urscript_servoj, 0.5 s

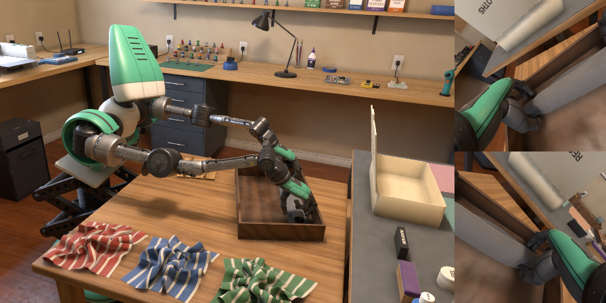R joints 104 9 -22 28 31 -67 -11, 847 -223 784, 4 1 -100, 98 21 4, 53, tips 15 13 124, 24 81 125, 6 81 125, -10 40 66, -21 39 60. L joints 110 -2 -68 41 40 -75 53, 796 1 784, 4 0 -100, -98 -20 -4, 53, tips 15 -13 125, 24 -81 126, 6 -81 126, -10 -40 66, -22 -39 59. Torso joints 57. Base. Camera 801 -1205 1425, -17 89 -42, 98 21 4
servoj([1.8144, 0.1643, -0.3822, 0.4874, 0.5430, -1.1656, -0.1876]) # right
rq_move(115) # right
set_thumb([0.015, 0.013, 0.124]) # right
set_index([0.024, 0.081, 0.125]) # right
set_middle([0.006, 0.081, 0.125]) # right
set_ring([-0.010, 0.040, 0.066]) # right
set_little([-0.021, 0.039, 0.060]) # right
servoj([1.9140, -0.0367, -1.1948, 0.7101, 0.6928, -1.3153, 0.9258]) # left
rq_move(113) # left
set_thumb([0.015, -0.013, 0.125]) # left
set_index([0.024, -0.081, 0.126]) # left
set_middle([0.006, -0.081, 0.126]) # left
set_ring([-0.010, -0.040, 0.066]) # left
set_little([-0.022, -0.039, 0.059]) # left
set_torso([0.057])
set_base([0.000, 0.000, 0.0000])

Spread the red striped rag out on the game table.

servoj([1.7577, 0.2454, -0.3668, 0.8128, 0.5433, -1.3700, -0.0913]) # right
rq_move(113) # right
set_index([0.024, 0.082, 0.125]) # right
servoj([2.0307, 0.0430, -1.2743, 0.8944, 0.8036, -1.4311, 0.9927]) # left
rq_move(112) # left
set_thumb([0.015, -0.012, 0.125]) # left
set_middle([0.006, -0.082, 0.126]) # left
set_little([-0.021, -0.040, 0.059]) # left
set_base([0.000, 0.000, 0.0002])
